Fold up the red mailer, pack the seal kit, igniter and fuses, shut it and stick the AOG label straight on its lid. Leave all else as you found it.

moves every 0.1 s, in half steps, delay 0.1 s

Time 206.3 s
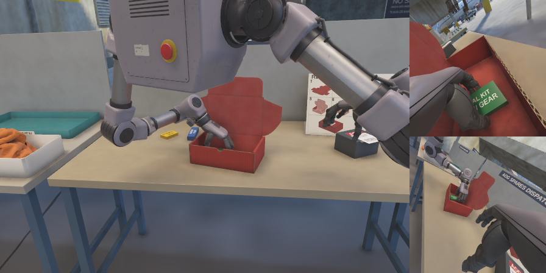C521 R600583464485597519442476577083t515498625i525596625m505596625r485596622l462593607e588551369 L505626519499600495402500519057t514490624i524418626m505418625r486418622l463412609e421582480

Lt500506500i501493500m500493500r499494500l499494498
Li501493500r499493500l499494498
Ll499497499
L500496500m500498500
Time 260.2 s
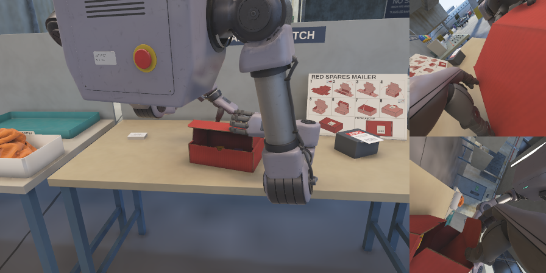C521 R525587488450512586415476454049t519517624i524584626m505578625r486582622l465582609e539583389 L517606539501600500405501531096t514511623i526396625m505396626r484396622l461400604e448562486

R500516506534500482500t496500500
R502514507534502482500t496499500i500496500m500502500
R501514508536502483500 Lt503498501
R501512508530500486500t497498500
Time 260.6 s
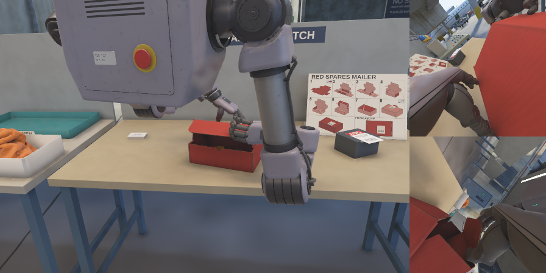C521 R525589489451495587413501450051t518516624i524584626m505580625r486582622l465582609e538584389 L517606539501600500405501531096t514511623i526396625m505396626r484396622l461400604e448562486

R502502504507500495500i500497500 Li500499499
R502490501479502506500
R501484498466502513500t498499500 Lt503497501
R503484497464500514500
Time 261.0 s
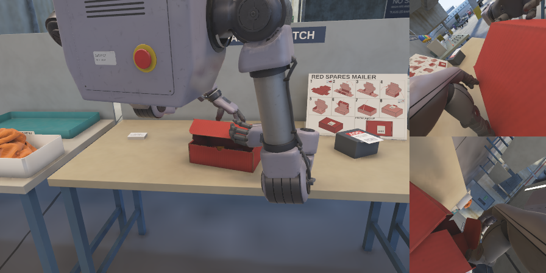C521 R525589489451495587413500450053t517515624i524584626m505581625r486582622l465582609e539584390 L517606539501600500405501531096t514511623i526397625m505396626r484396622l461400604e448562486

R504484495463500516500 Li500498499
R507484495463502516500
R511486493461502514500t499499500 Lt503497501
R515486492463500516500 Li500497498
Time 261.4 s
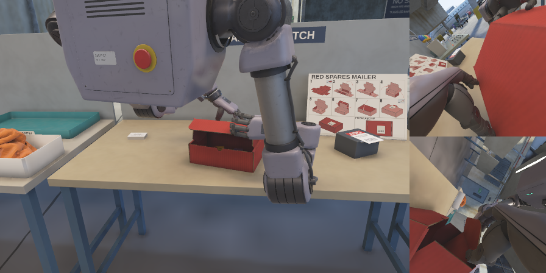C521 R525587489450511586414480453053t516514624i524584626m505581625r486582622l465582609e540583389 L517606539501600500405501531096t515510624i526397625m505396626r484396622l461400604e448562486

R521486491463500516500t499499500 Li500497498
R523486491463500516500 Li500496498
R531488492464500514500 Li501495497
R539488491464500517500t500499500 Li501494497
